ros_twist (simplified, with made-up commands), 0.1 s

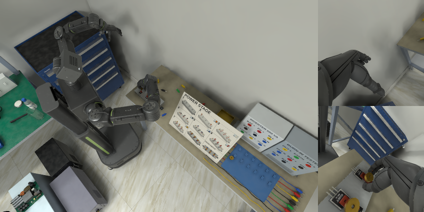R 431 -32 70, 0 -2 -100, -33 94 -2, 34, tips 13 16 104, 18 62 105, 4 63 105, -11 63 103, -24 65 92. L 448 330 313, 0 0 -100, -100 0 0, 81, tips 13 10 103, 18 -89 104, 3 -90 105, -11 -90 102, -24 -88 86. Base. Camera 183 -784 1211, 21 42 -88, 83 -55 -7

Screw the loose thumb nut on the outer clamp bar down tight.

right_twist: {linear: {x: -0.003, y: 0.005, z: 0.002}, angular: {x: 0.01, y: 0.04, z: 0.52}}
right_gripper: {position: 0.020}
right_thumb: {thumb_x: 0.000, thumb_y: 0.051, thumb_z: 0.000}
right_index: {index_x: -0.005, index_y: -0.055, index_z: 0.000}
right_middle: {middle_x: 0.000, middle_y: -0.051, middle_z: 0.000}
right_ring: {ring_x: 0.000, ring_y: -0.020, ring_z: 0.000}
right_little: {little_x: 0.000, little_y: -0.054, little_z: 0.000}
left_twist: {linear: {x: 0.003, y: 0.005, z: -0.002}, angular: {x: 0.00, y: 0.00, z: 0.00}}
left_gripper: {position: 0.081}
left_thumb: {thumb_x: 0.000, thumb_y: 0.000, thumb_z: 0.000}
left_index: {index_x: 0.000, index_y: 0.000, index_z: 0.000}
left_middle: {middle_x: 0.000, middle_y: 0.000, middle_z: 0.000}
left_ring: {ring_x: 0.000, ring_y: 0.000, ring_z: 0.000}
left_little: {little_x: 0.000, little_y: 0.000, little_z: 0.000}
cmd_vel: {linear: {x: 0.000, y: 0.000}, angular: {z: 0.00}}
